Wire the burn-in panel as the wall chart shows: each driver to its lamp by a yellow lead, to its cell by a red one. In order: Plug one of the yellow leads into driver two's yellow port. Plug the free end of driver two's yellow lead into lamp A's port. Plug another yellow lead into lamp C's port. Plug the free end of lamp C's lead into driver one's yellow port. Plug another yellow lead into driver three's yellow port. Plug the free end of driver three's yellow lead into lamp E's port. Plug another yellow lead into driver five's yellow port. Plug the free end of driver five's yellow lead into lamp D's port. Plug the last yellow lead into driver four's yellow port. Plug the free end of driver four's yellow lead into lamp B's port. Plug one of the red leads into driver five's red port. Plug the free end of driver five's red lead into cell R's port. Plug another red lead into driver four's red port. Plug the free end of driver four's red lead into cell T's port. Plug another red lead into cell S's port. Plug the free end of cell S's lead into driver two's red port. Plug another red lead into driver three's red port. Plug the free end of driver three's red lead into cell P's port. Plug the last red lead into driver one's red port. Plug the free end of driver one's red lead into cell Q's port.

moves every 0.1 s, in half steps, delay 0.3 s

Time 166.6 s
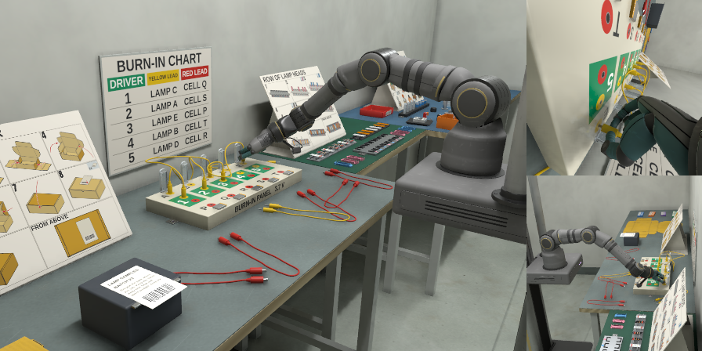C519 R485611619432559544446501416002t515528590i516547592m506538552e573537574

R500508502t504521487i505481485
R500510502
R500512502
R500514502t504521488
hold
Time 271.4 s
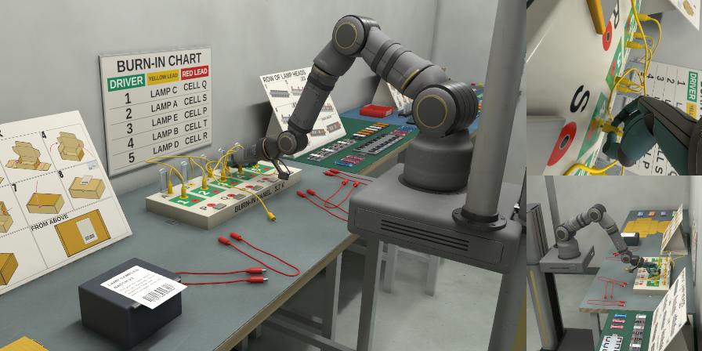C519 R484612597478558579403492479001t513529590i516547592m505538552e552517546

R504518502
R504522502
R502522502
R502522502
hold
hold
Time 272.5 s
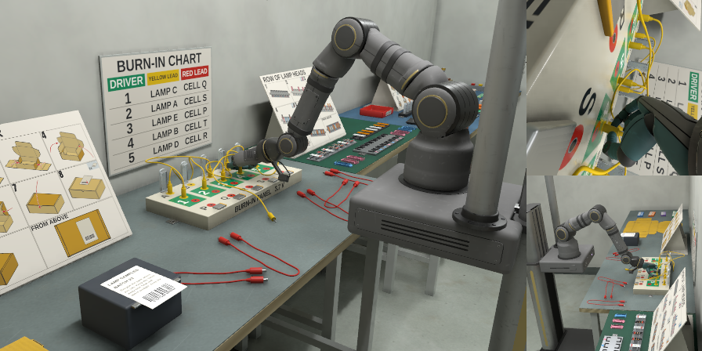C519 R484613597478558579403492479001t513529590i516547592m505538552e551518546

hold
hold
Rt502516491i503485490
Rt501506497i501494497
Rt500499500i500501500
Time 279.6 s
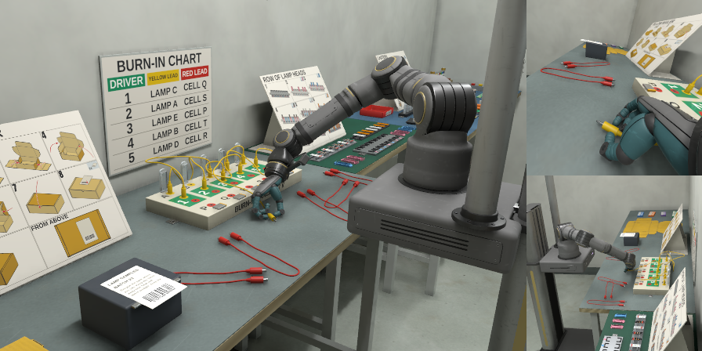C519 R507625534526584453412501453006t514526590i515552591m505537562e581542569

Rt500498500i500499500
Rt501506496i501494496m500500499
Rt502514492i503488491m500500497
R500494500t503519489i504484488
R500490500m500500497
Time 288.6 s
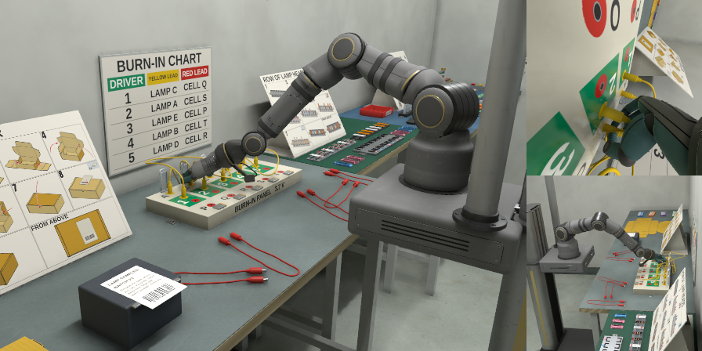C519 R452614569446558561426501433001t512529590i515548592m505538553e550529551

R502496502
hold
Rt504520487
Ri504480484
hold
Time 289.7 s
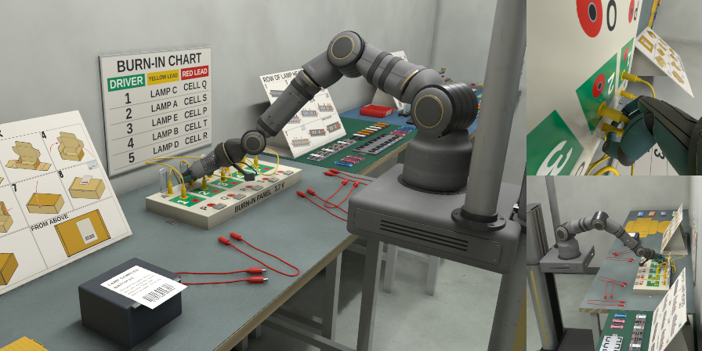C519 R452613569446559561426502433001t514529590i515548593m505538553e550527551

Rt500495500i499504500
Rt500499500i500501500
R502498500i500499500
R506494496
R511488489
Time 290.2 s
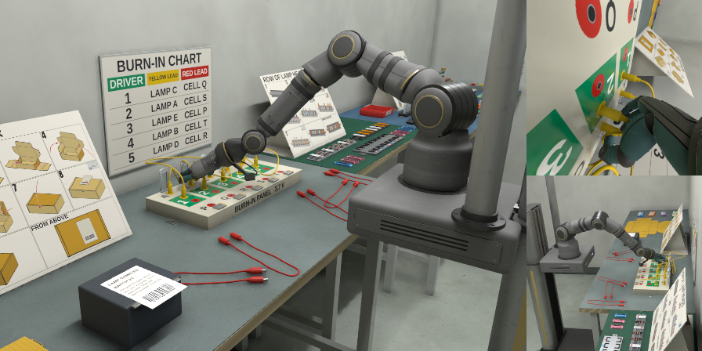C519 R452613569446559561426502433013t514522591i514557591m505537562e550527551

R521474477
R530456466
R534434462
R534416466e537420472
R529404483496504500500e547422476
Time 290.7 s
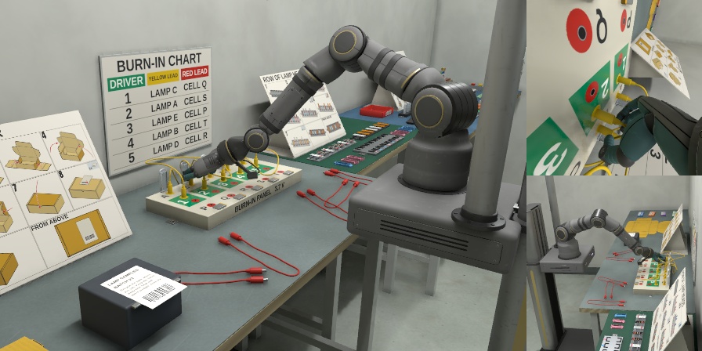C519 R455610567446559561426502433012t514522590i514557591m505537562e551524550

R528404497490508500500e553432481
R531422515482518501500e552448489
R535446524474524501500e546464496
R538470536468530502500
R540486542466532502500
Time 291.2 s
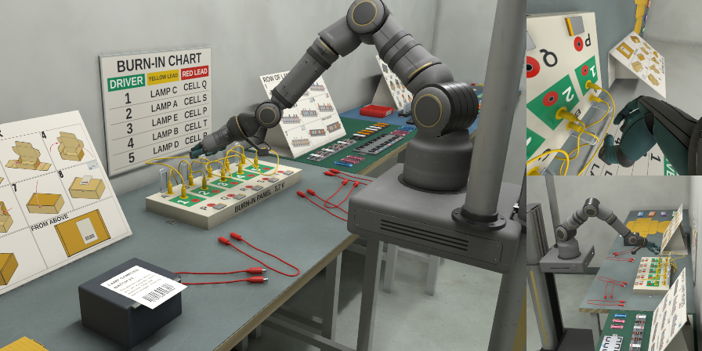C519 R461592562448560560424500435012t514522591i514557591m505537562e559508544

R540494546466534504500
R538496548466534504500
R535496550466534506500
R535498554466534506500
R533498556466536506500
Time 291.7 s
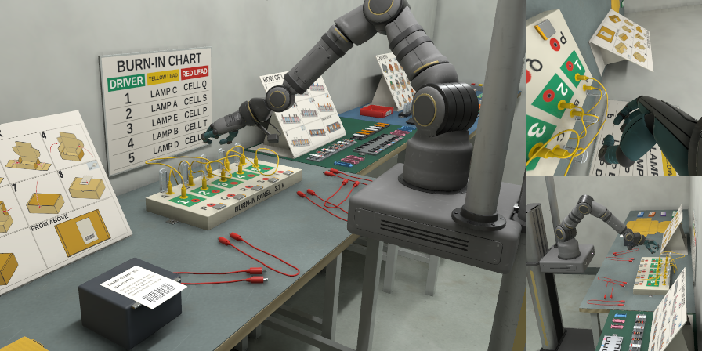C519 R470587569460573555412485455012t514522591i514557591m505537562e567503545

R533498556468536506500
R531498557468536508500
R531498557470536507500
R533498556470538509500
R535498556470538509500
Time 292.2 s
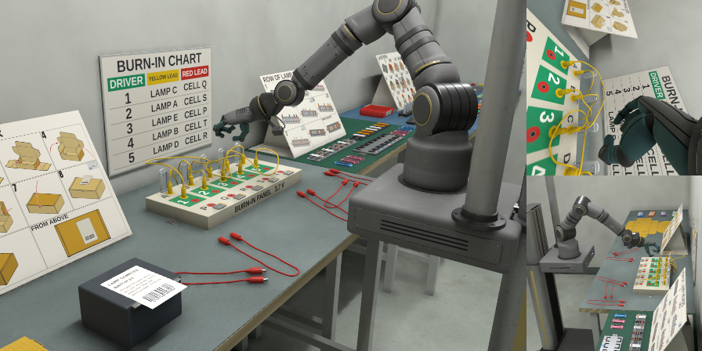C519 R478587581470584544405474485012t514522591i514557591m505537562e573503548

R535498554473538511500
R537498554473538511500
R539498550473538511500
R542498548473538511500
R546500544475540511500
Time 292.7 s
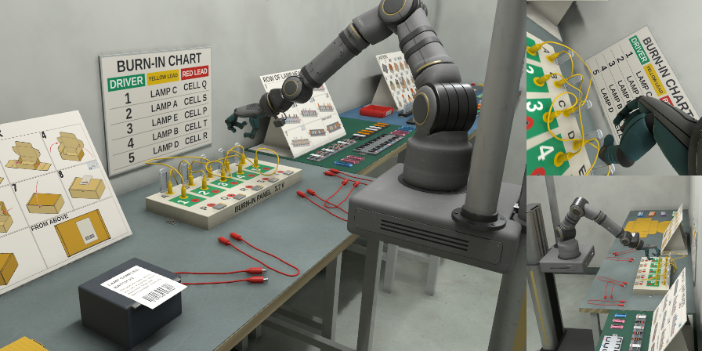C519 R485587592474591533407467518012t514522591i514557591m505537562e578503550

R550500542475540513500
R552500538477540513500
R556498535477540515500
R558500531479540515500
R563498529479540517500
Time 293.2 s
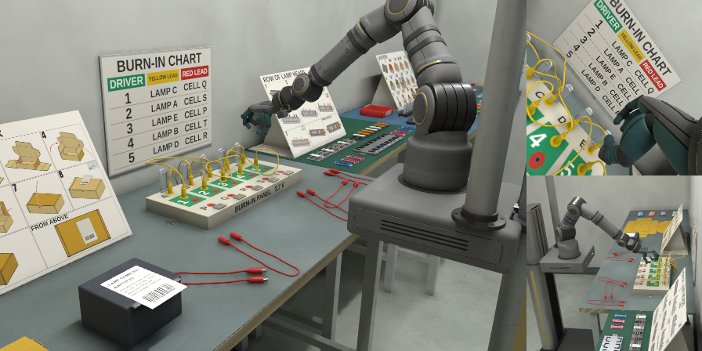C519 R495587602474594522420466550012t514522591i514557591m505537562e581502550

R565500525479540517500e532490494
R569500521481540517500e534488492
R573500516481542517500e533486488
R575500514483542517500
R577500512483542519500
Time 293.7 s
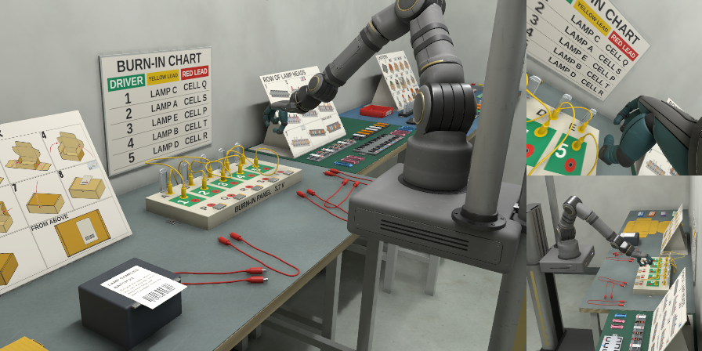C519 R507587608467593515444468576012t514522591i514557591m505537562e586500549

R579500512485542519500
R581502510485542519500
R582502508485542519500
R582500508487542521500
R580500508489542521500
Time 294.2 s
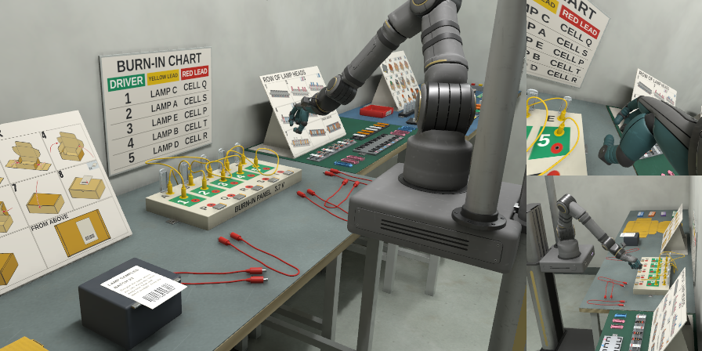C519 R524587611459590515475473593012t514522591i514557591m505537562e594497546

R580504508491542520500
R578510508491542520500
R576528508491542520500
R575546510493542522500
R567570511493542522500e542550550
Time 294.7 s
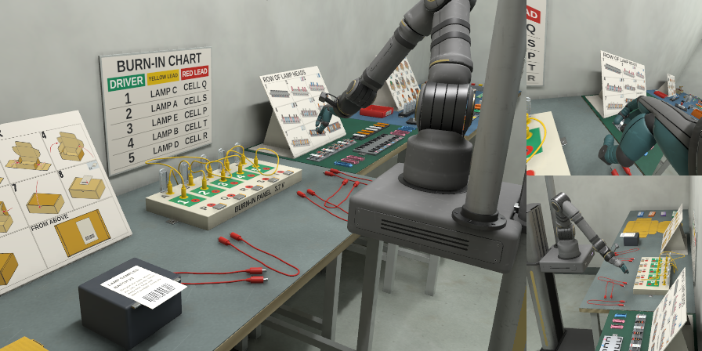C519 R541587612451585521508481598012t514522591i514557591m505537562e600495542

R554586507495542522500e543570564
R540594504495542520500e533584570
R528592503497540520500
R514578499499532516500
R506562500501522512500
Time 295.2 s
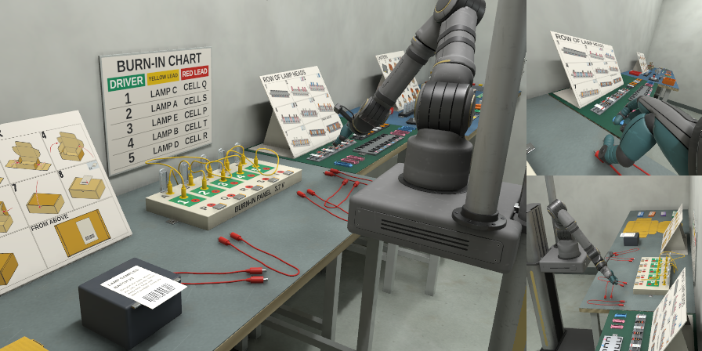C519 R556599615446577533541490591012t514522591i514557591m505537562e608501548

R500544498500512506500
R500528500
R500514500500502500500
hold
hold
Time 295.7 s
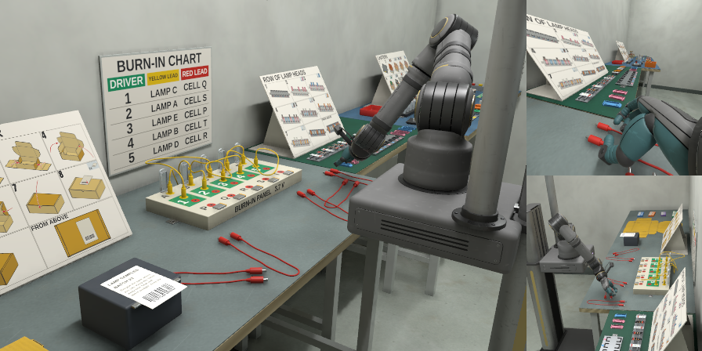C519 R558614615445572543558496581012t514522591i514557591m505537562e611517559

R498500500
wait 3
R486508509
R473516515
R463526520500498502500
R465530520
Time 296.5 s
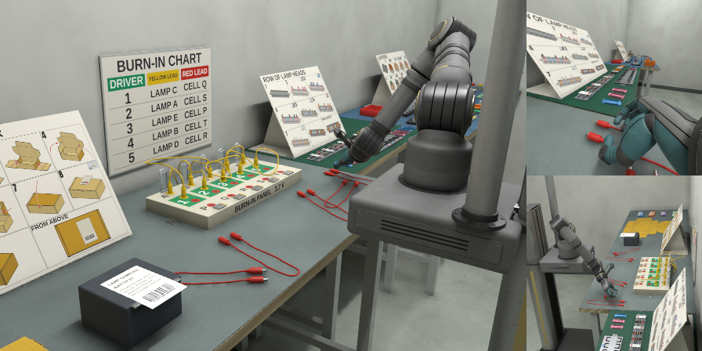C519 R558615615446572543558496581012t514522591i514557591m505537562e611519560

R473530515
R480530509
R490528504
R496524502
R500518500e504522506
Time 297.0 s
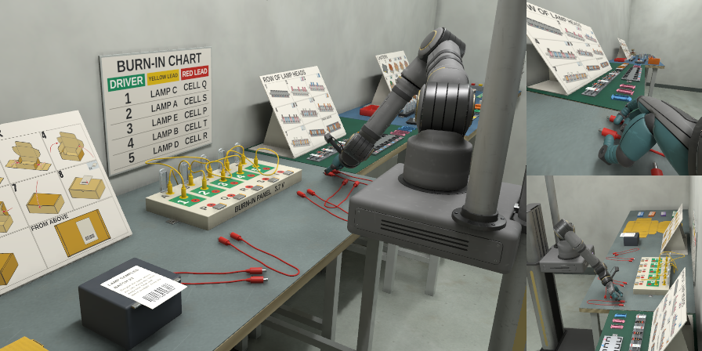C519 R552621619444571542558496582012t514522591i514557591m505537562e607525564

R500512500
R500508500
hold
R498502500
Rm499500501
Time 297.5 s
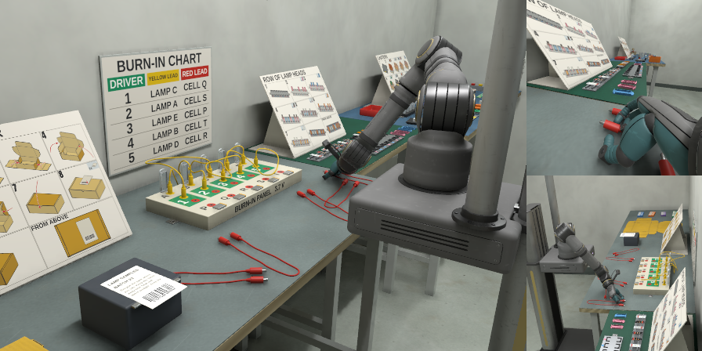C519 R551625619444571543558496582012t514522591i514557591m506537562e606530566

hold
hold
hold
Rt500502500i500498500m500500501
R498498500t500504500i500495500
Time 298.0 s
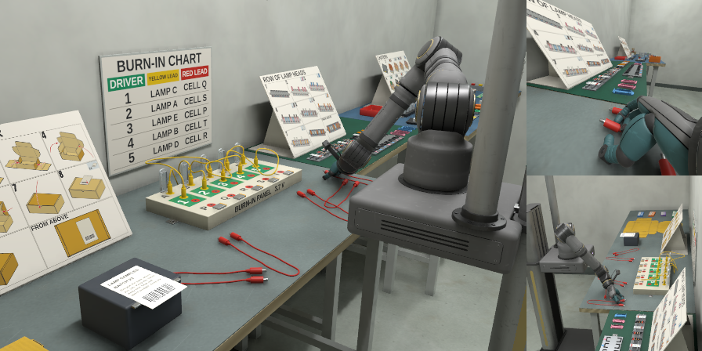C519 R551625619445571543558496582012t514523590i514557591m505536562e606530566

Rt500504500
Rt500503500i500501500
Rt500502500i500502500
hold
Rt500502500
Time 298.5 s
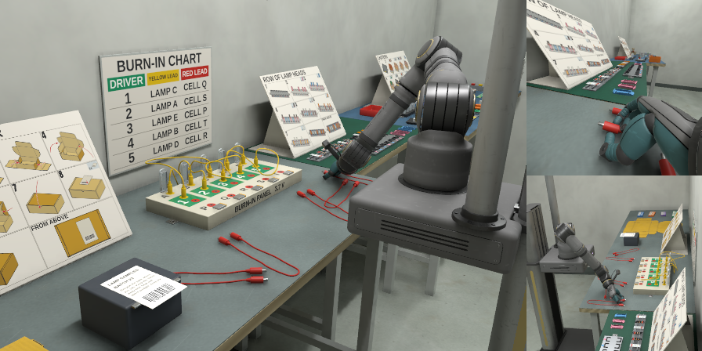C519 R551625619444572542558496582007t514526590i515553592m505536562e606530566

Rt500502500
hold
hold
R500496502t500502500
R500490502
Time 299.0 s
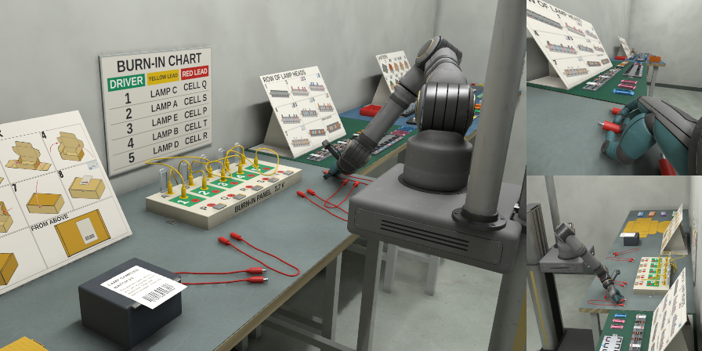C519 R551625619444571542558496582005t515529591i515556592m505536562e606530566

R500480500t500502500
R500470500
R498462500t500502500
R498458500t500502500
R498462500t500502500
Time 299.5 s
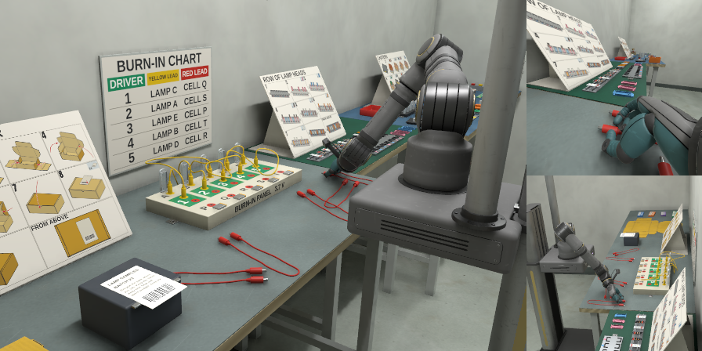C519 R551623619444571543558496582003t515531591i515556592m505536563e607529566

R500468500t500502500
R500478500t500502500
R498484502t500502500
Rt500502500
Rt500503500
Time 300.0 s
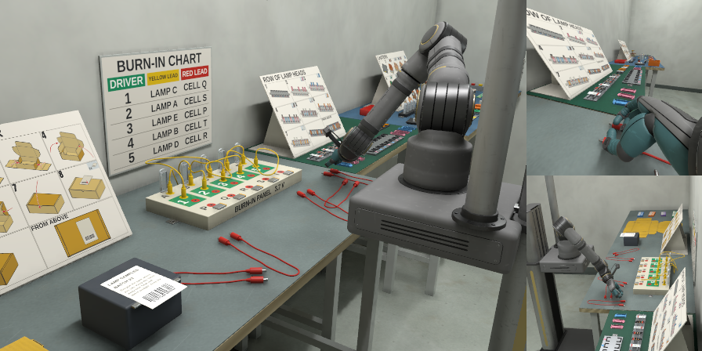C519 R551615619445572542558496582000t515533591i515556592m505536563e607522563

R500498500t500500499i500497499m500500499
Rt501506495i501491496m501500498
Rt500501500i500495500m501500500
Ri501496501m500500501
Ri500497502
R500500498t500490501i500502501
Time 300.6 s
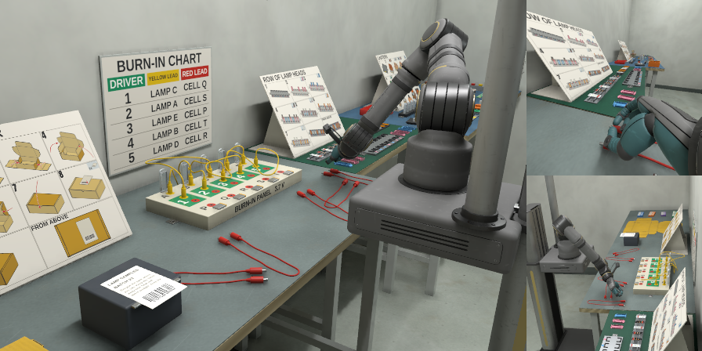C519 R551614619444571542558496582000t515536590i515553591m505536562e607520562

R506502494t499485501i499507500
R513504487502500500500
R523506481
R529506477t500497500
R525506479t500499499e524500495
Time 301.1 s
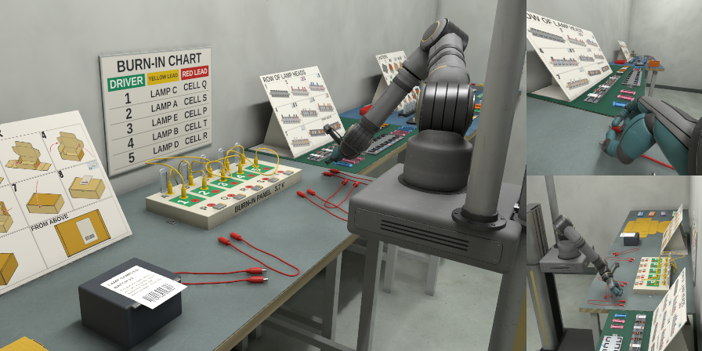C519 R551614619445571543558496582005t515527591i515553592m505536563e607520562

R519504485
hold
hold
R500500500
hold
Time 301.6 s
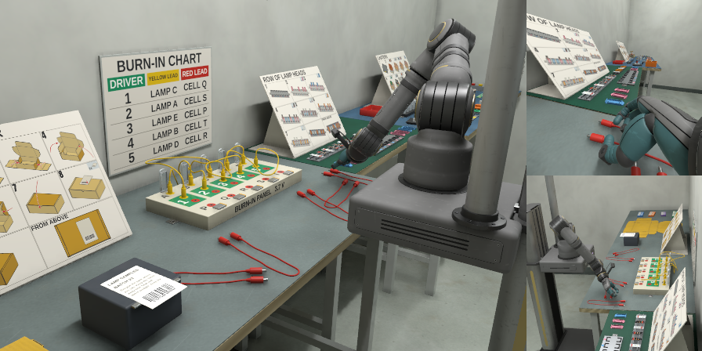C519 R556615614444571543558495582011t514522590i515556592m505536563e611520561

hold
R488508509500494500500
R477516519498488498500
R469526526498484498500
R471528525498484498500
R479530517500488498500
R485530511500492498500
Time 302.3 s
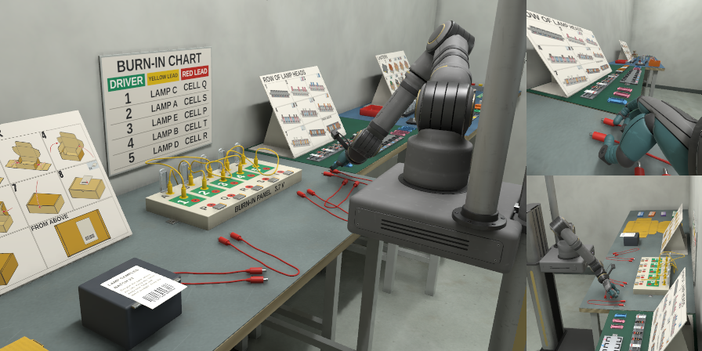C519 R554617616443572540554496584012t514522590i515556592m505536563e611521562

R492528504
R496524502
R498518502
R500514502
hold
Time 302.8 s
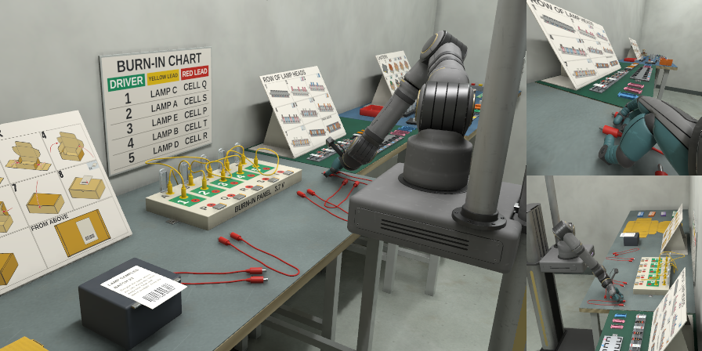C519 R551623619441572536548496588012t514522590i515556592m505536563e608527565

hold
hold
R500500500t500505500i500495500
R500498500
Ri501495500
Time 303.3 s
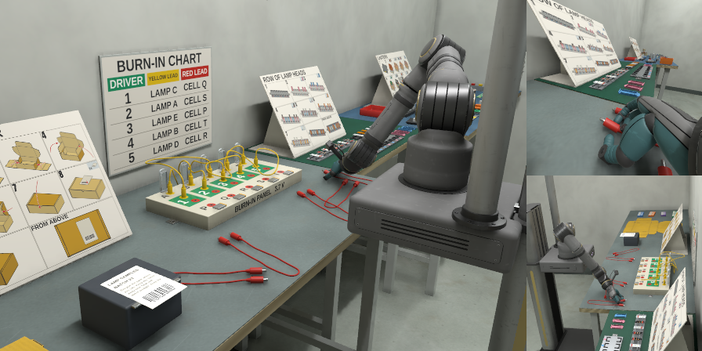C519 R551625619441572536548495588012t514522590i515556592m505536562e608529566

R498498500i500501499
hold
Rt500501500
Rt500502500i500501500
hold
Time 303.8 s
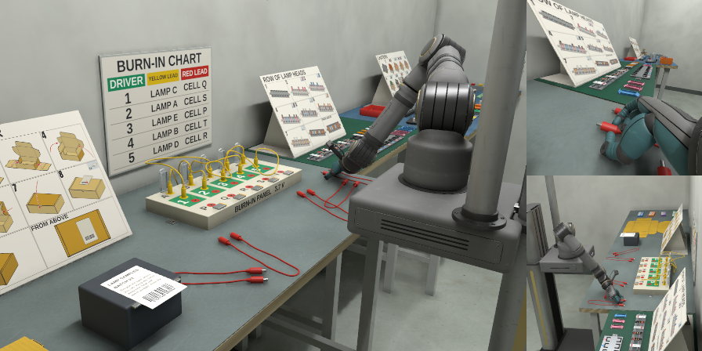C519 R551625619441572536548496588005t515527590i515553592m505536562e608529566

Rt500503500
Rt500503500
R500496500
R500490500t500502500
R500480500t500500499i500498499
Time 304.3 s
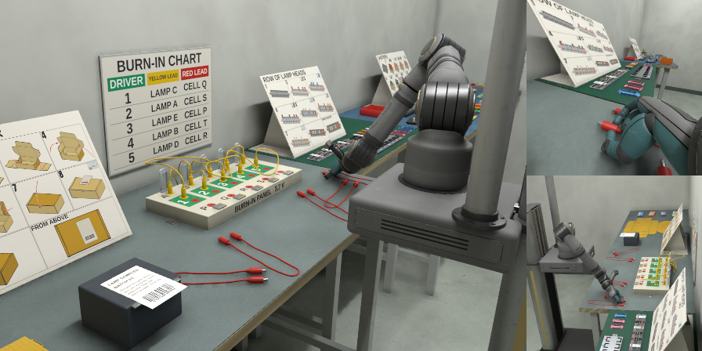C519 R551625619441572536548495588003t515530590i515555591m505536563e608529566

R498470500t501504497i501493497m500500498
R498462500t501508495i501489496m500500497
R498458500t502509495i502490496
R498462500t501509495m500500497
R500468502i502490495m500500497e507476486
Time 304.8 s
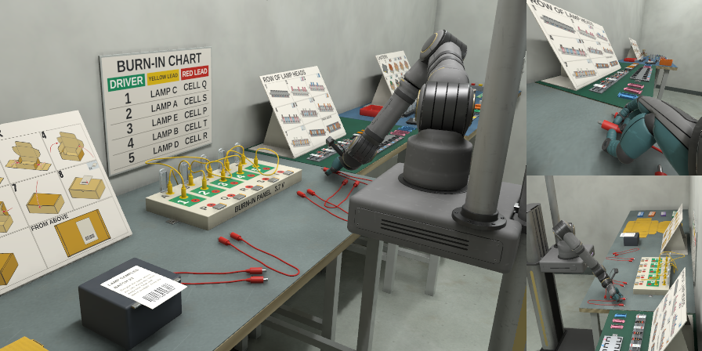C519 R551621619441572536548495587000t515532589i515553590m505536562e608526565

R500478500t501510495
R500484500m500500497
hold
hold
Rm500500498
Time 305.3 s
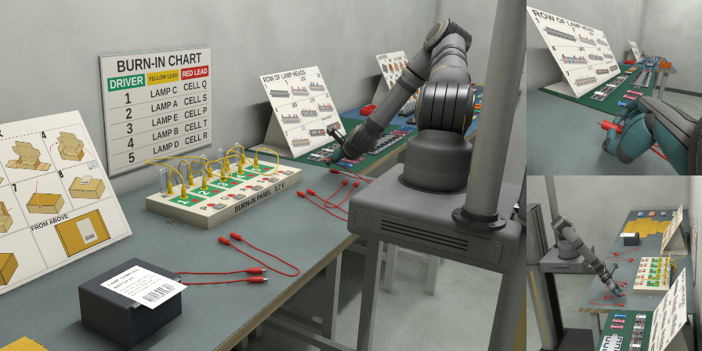C519 R551615619441572536548496587000t515532590i515552591m505536557e609520562

hold
hold
Rm500501499
hold
R498500500
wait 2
R498488500498496498500t501511494i502489495m500501499
R496472502496490494500t501512493
R494444502493482486500i502488494
R488422503491474480500
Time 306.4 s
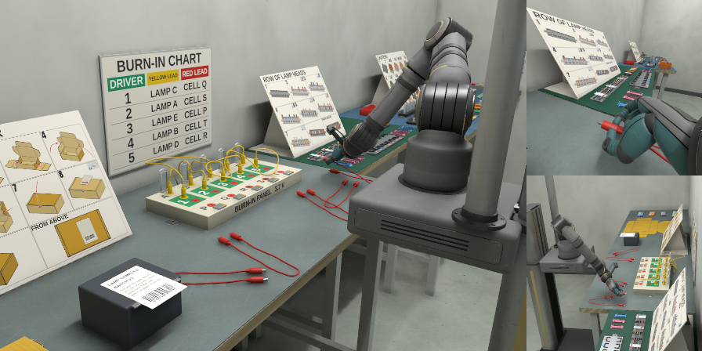C519 R551614619441572536548496588000t515532590i515552591m505537553e609519561

R482404501489468475500
R474398499489464473500t501508496i501492496
R470404497491464470500t501505498i501495498
R464418496491464470500t501506497i501494497
R462444496493464470500t501507496i501493497
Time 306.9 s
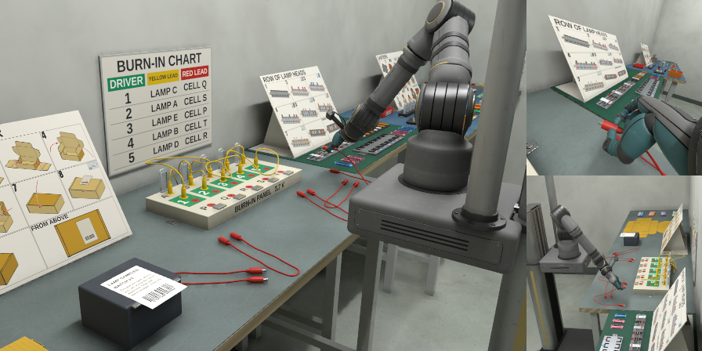C519 R549603619445580524535496593001t514532590i515552591m505538552e605506553

R460466496495464470500t501508496
R462486496499464470500i501492496
R462494496501464470500t501509495
R464496496501464470500i502491496
R462496494502464468500t502511494i502490495
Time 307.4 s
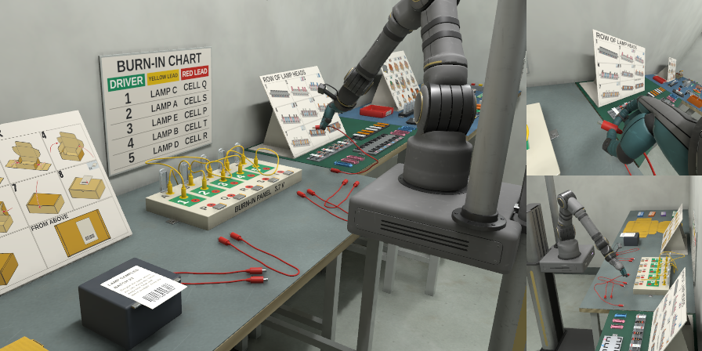C519 R543588617460591506508497600001t514532590i515552591m505538552e589493539

R462498494504464468500t502512493i502489494
R462498494506464468500i502488494
R464500494509464470500
R464500494511464469500
R464500492511466471500
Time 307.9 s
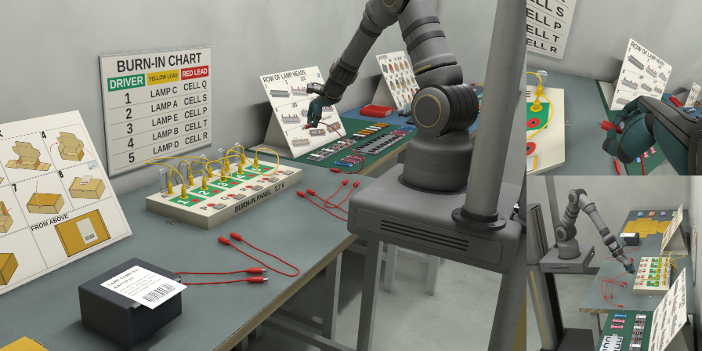C519 R535587616481598499480497598001t515532590i515551591m505538552e573493534

R464500492513466471500
R463500490513466473500t502511494i502490495
R463500490515464473500t501507496i501494497
R463500490517464475500t501505497i501495497
R466500492519464475500
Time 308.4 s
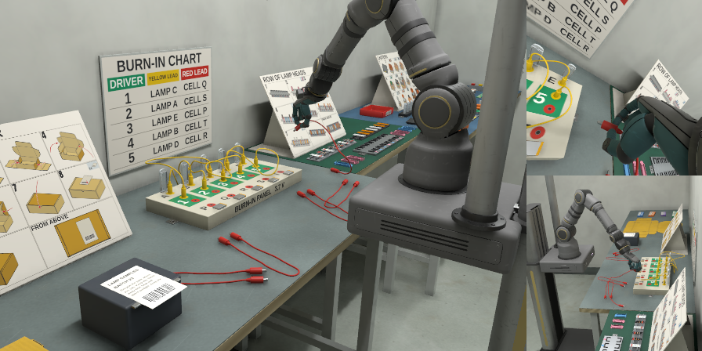C519 R528587614503600504455498589001t515532590i515551591m505538552e564495531

R465502490521464477500
R463500490521464477500
R465500490521464479500
R465500490523464481500t500506497i501494498
R467502490525466483500t500507497
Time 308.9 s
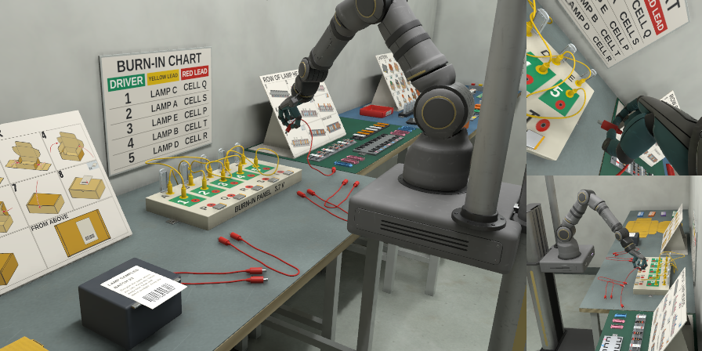C519 R521587613519596520433498574001t515531590i515552591m505538552e559497528

R465502488525466483500
R467502490525466485500i501493497
R467502490527464485500t501507496
R469506489527464487500t501508496
R469514489529464489500
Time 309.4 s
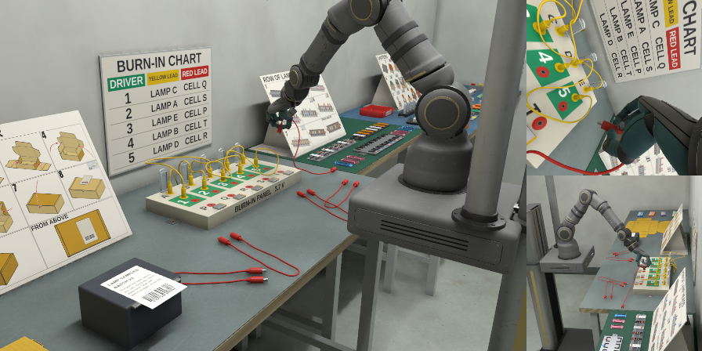C519 R513587611525588542415498553001t514531590i515552591m505538552e556498525

R474530491530464491500i501492496
R480550491530464493500
R488566495528466495500i502492496e469538528
R492578494528468497500t502509495e466548532
R498574498522474497500i502491496e466550532
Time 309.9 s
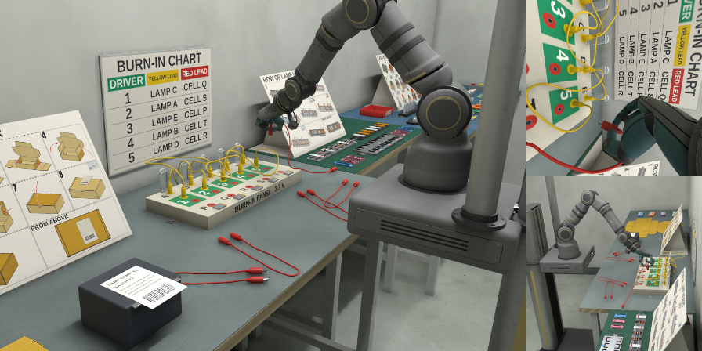C519 R506588610518574565404499529001t514532590i515552591m505538552e553500524

R500564498516482499500
R502544500508490500500t501510495i501490495
R500528500
R500514500
hold
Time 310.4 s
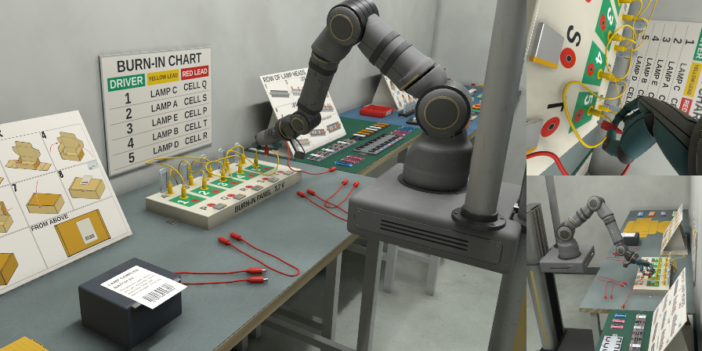C519 R504603609505560580400499507001t515531590i516551592m505538552e546509529

hold
hold
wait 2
R502502502
R502506502
R502512502500500498500
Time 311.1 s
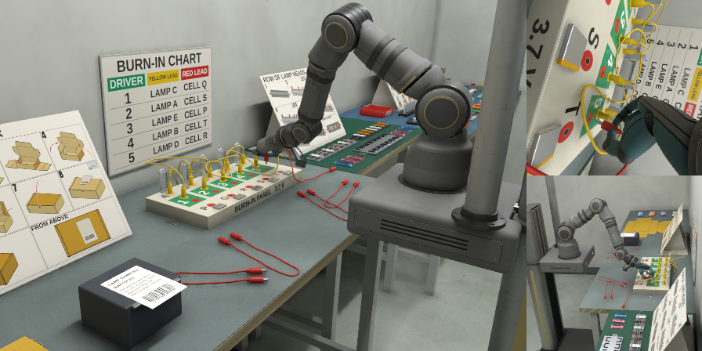C519 R504607609503559581400499505001t514532590i515551591m505538552e544512531

R500514500
R500516500
R500514500
R502514502
R502512502
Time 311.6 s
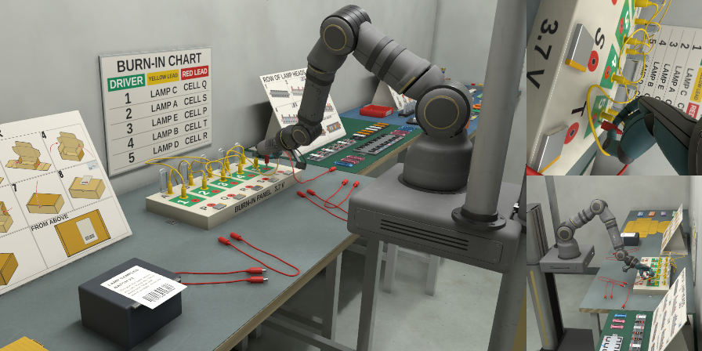C519 R504609609504559581400500505001t514532590i515551591m505538552e544513531

R502512500
R502512498t502511494i502489494
Rt502513493i502488493
hold
hold
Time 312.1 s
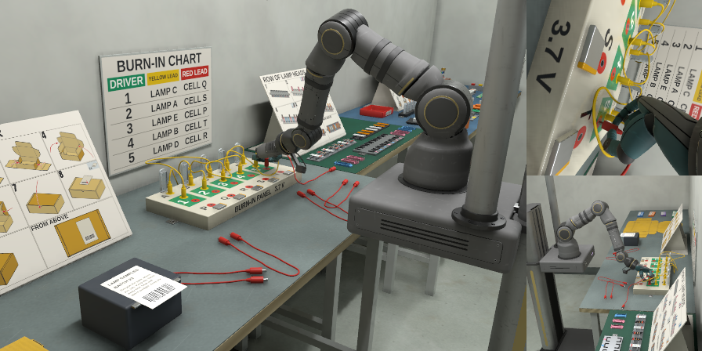C519 R504611609504559581400499505001t514532590i515552592m505538552e542515532

Rt503512493
hold
Rt503514492i503485492
R502508500t504518488i504482488
R502510500t504519488
R504512500i504481488
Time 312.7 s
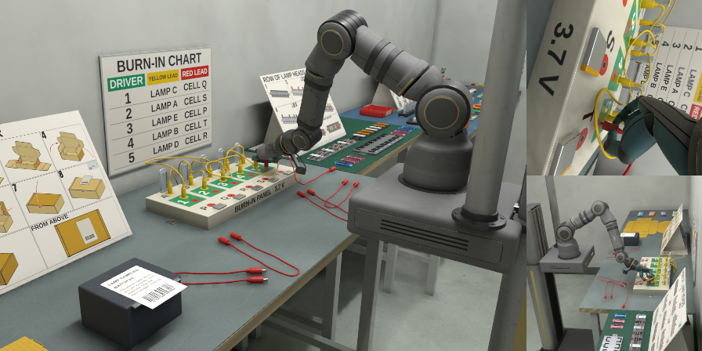C519 R504611609504559581400499505000t513532590i515552592m505538552e542516532

R504512500
R504512502
R504514502
hold
hold
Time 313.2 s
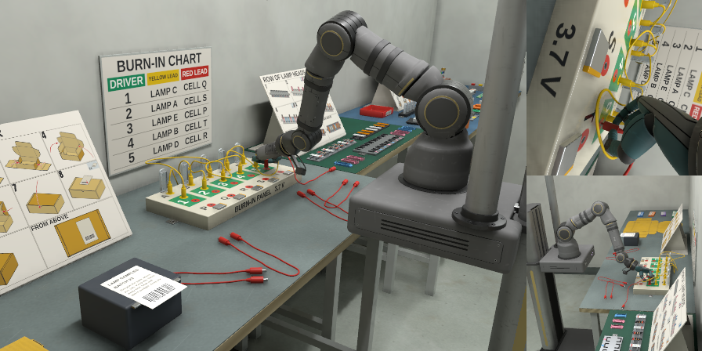C519 R504612609503559581400499505000t513532590i515552592m505538552e542516532

hold
R504514500500500498500
R506516500
R506518500
R506516502
hold
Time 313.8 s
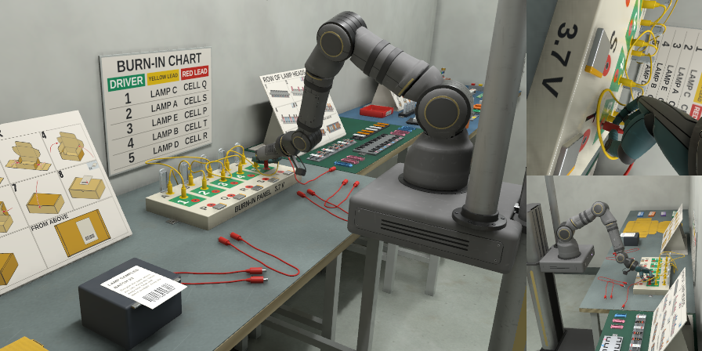C519 R504612609503558581400499505000t512533590i515552592m505538552e542516532

R506516502
hold
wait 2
R504508500
R504502500
R502496500
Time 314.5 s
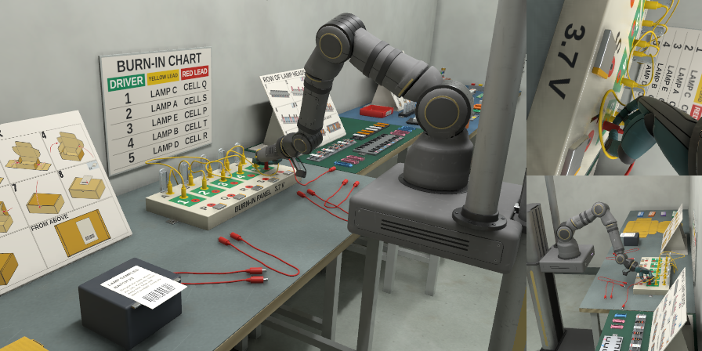C519 R504613609503558581400498505000t512533589i515552592m505538552e541517532

R502492500
hold
hold
hold
R502498500
